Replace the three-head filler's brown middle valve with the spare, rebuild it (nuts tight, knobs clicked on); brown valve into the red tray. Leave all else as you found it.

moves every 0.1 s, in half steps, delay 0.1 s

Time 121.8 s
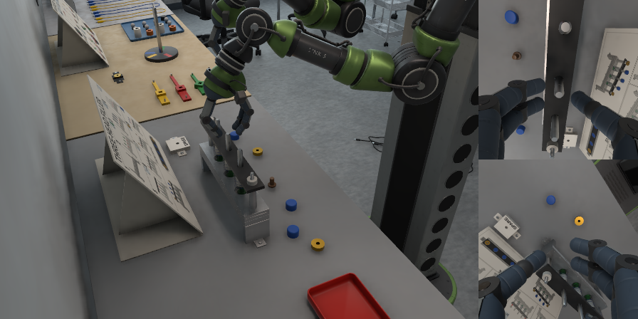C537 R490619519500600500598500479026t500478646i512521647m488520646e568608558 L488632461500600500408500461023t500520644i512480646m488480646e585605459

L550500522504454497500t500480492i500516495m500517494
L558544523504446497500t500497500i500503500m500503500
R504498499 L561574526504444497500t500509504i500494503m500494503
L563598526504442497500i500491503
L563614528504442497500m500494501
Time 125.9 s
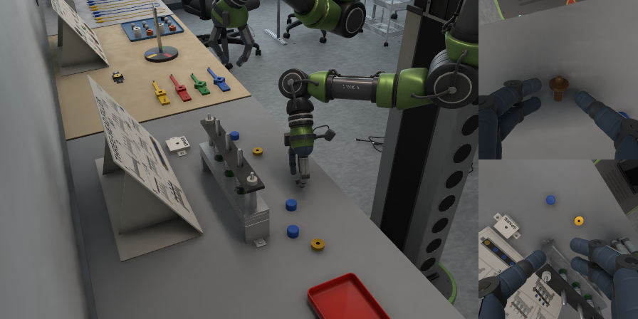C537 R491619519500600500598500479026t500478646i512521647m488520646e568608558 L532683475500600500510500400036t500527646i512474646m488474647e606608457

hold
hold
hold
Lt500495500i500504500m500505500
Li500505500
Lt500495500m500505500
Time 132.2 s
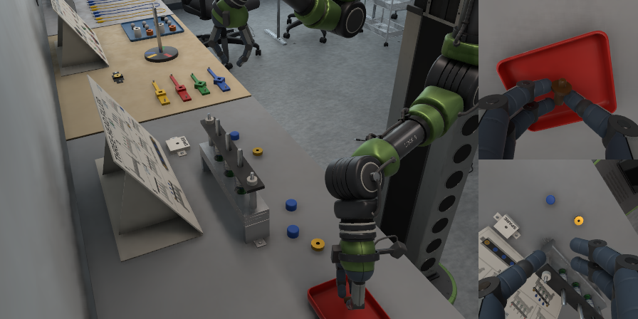C537 R491619519500600500598500479026t500478646i512521647m488520646e568608558 L543677377500600500501500400010t500514646i512485647m488490647e606608452

L502538500
L502536500
L502528500
hold
L502508502
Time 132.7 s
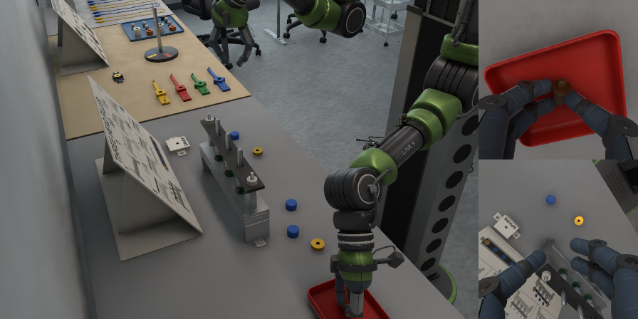C537 R491619519500600500598500479026t500478646i512521647m488520646e568608558 L543683377500600500501500400010t500514646i512485647m488490647e606608451

hold
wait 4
L500500502
hold
hold
Lt500496499i500504499m500502499
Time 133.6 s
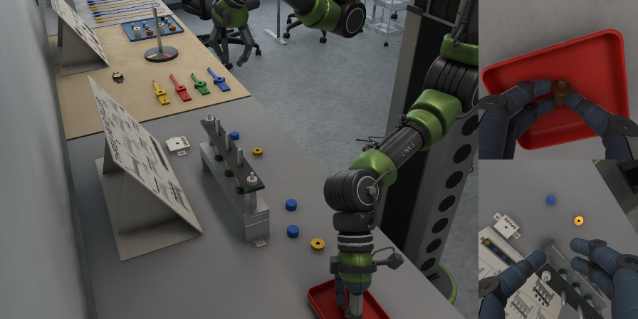C537 R491619519500600500598500479026t500478646i512521647m488520646e568608558 L543684377500600500501500400010t500514646i512485647m488490647e605608451

Lt500499500i500501500m500501500
Lt500501500i500499500m500499500
Lt500502500i500498500m500498500
Lt500504500i500497500m500496500
Lt500505500i500496500m500495500
Lt500513500i500489500m500487500
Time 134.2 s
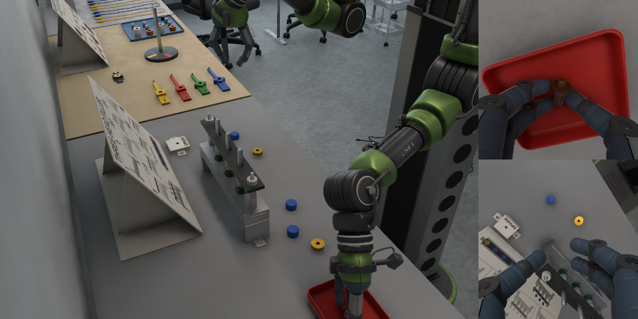C537 R491619519500600500598500479026t500478646i512521647m488520646e568608558 L543684377500600500501500400014t500516646i512483647m488488647e605608451

L502498502t500513499
Lt500511499i500493499
Lt500503499i500496499
Lt500498500i500500499
Lt500496500i500502500
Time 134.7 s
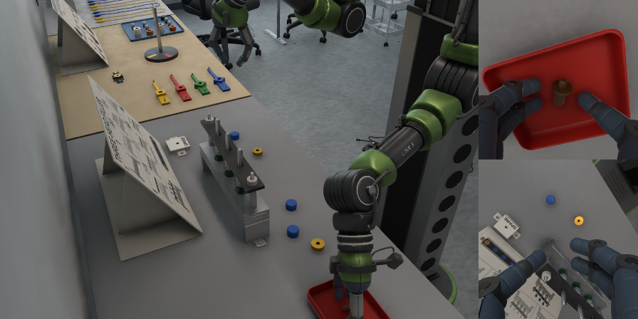C537 R491619519500600500598500479026t500478646i512521647m488520646e568608558 L543684377500600500501500400039t500530645i512473646m488475647e605608451

hold
hold
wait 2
R508520499500502500500t500492500i500508500m500508500 L502476500t500504500i500496500m500496499
R515544494500504500500 L502452502
R526578487500508498500m500507500 L499432508500502500500
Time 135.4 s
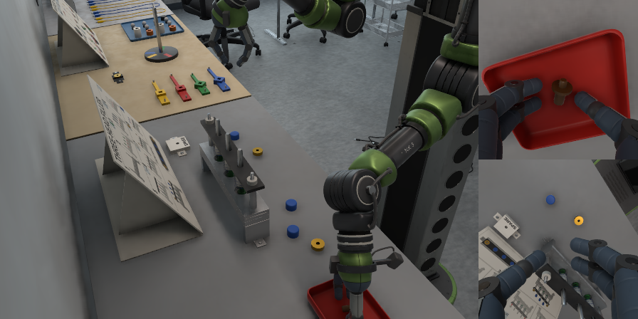C537 R491619519500600500598500479029t500476646i512523647m488522646e568608558 L543683377500600500501500400036t500527645i512474646m488474647e606608451

R532604482498512498500 L498424520500506500500i500499500m500499500
R537620478498514498500 L490430549500514500500
R539628477498514500500 L484440585500524500500
R539632477498512500500 L478458614502532500500
R539634477498512500500 L474474632502536498500
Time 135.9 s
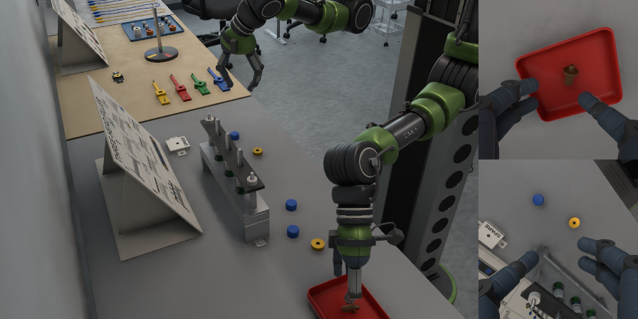C537 R496637515501600500596499472042t500470646i512529647m488529646e575607564 L542671383500600500496500400042t500530645i512471646m488471646e609608455

R537634478498512500500 L473490640502538498500
R535634478500512500500 L473506640504538500500
R532628482500510500500 L476524632504536500500
R526618485500508500500 L478540616504532500500
R519594490498506500500 L484546583502524500500
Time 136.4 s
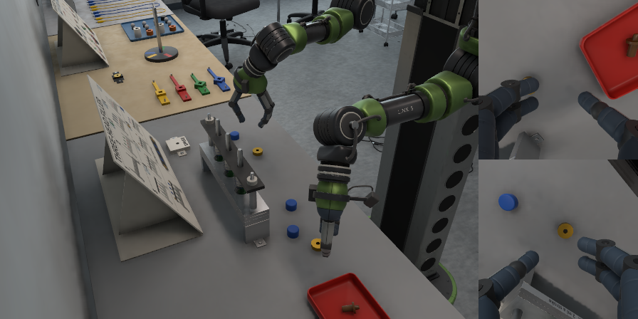C537 R503663511501600500593499464042t500470646i512529647m488529646e577607568 L537669408501600500472501404042t500530645i512471646m488471646e620608460

R513568496 L492544551
R506540499 L497532524
hold
hold
hold
